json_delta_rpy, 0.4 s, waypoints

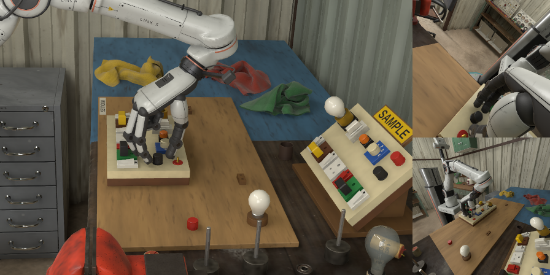R 531 -234 80, 0 0 -100, -100 2 0, 35, tips 21 38 177, 34 94 178, 9 94 178, -14 57 93, -30 55 84. Base. Camera 56 -1556 755, 37 83 -41, 92 -38 6

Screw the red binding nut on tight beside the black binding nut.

{"arm": {"position": {"x": 0.0, "y": -32.4, "z": 33.8}, "rotation": {"roll": 0.1, "pitch": -0.1, "yaw": 22.4}, "thumb": {"thumb_x": -0.5, "thumb_y": 0.2, "thumb_z": -0.5}, "index": {"index_x": 0.0, "index_y": 0.7, "index_z": -0.1}, "middle": {"middle_x": 0.0, "middle_y": -0.1, "middle_z": 0.0}, "ring": {"ring_x": 0.0, "ring_y": -0.5, "ring_z": -0.7}, "little": {"little_x": 0.5, "little_y": 0.0, "little_z": -0.2}}, "base": {"forward": 0.1, "left": -0.2, "turn_left": 0.0}}
